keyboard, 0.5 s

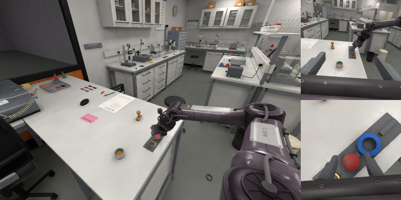R 45 557 544, -17 85 50, 94 0 33, 57. L -306 327 124, 59 7 81, 81 -2 -59, 110. Base. Camera 605, 0 51 86, 100 0 0

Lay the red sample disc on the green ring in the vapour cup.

R> a1 f1 s1
